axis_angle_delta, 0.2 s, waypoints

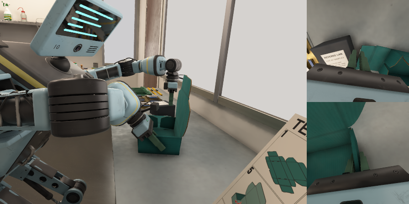R 554 -112 34, 68 -4 -73, -6 -100 1, 14. L 627 269 95, 0 -2 -100, -5 -100 2, 11. Base. Camera 497 -709 351, 3 97 -25, 100 -2 5

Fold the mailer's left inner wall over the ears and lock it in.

right position: 0.1 -0.1 -0.6; rotation: -0.34 0.26 0.90 0.1
left position: 0.5 0.2 -3.4; rotation: 0.81 0.07 0.58 0.9; gripper: 0.0
base: 0.0 0.0 0.0
